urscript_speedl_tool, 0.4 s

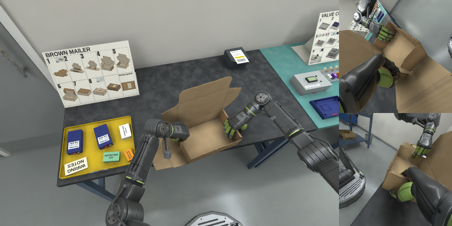R 305 826 395, -8 96 -28, -93 -18 -33, 5, tips 17 36 124, 21 55 125, 4 55 124, -13 55 122, -28 63 110. L 38 793 367, -5 98 16, -96 -1 -27, 0, tips 15 -38 124, 23 -49 124, 7 -50 126, -10 -43 56, -22 -42 51. Base. Camera 848, -1 84 54, 100 1 0

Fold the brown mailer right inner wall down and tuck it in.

speedl(in_tool([-0.001, -0.001, 0.006, 0.00, 0.00, 0.00]), a=5) # right
rq_move(255) # right
set_thumb([0.000, 0.000, 0.000]) # right
set_index([0.000, 0.000, 0.000]) # right
set_middle([0.000, 0.000, 0.000]) # right
set_ring([0.000, 0.000, 0.000]) # right
set_little([0.000, 0.000, 0.000]) # right
speedl(in_tool([0.000, 0.000, 0.000, 0.00, 0.00, 0.00]), a=5) # left
rq_move(255) # left
set_thumb([0.002, 0.000, 0.000]) # left
set_index([0.000, 0.000, 0.000]) # left
set_middle([0.000, 0.002, -0.003]) # left
set_ring([0.000, 0.000, 0.000]) # left
set_little([0.000, 0.000, 0.000]) # left
set_base([0.000, 0.000, 0.000])
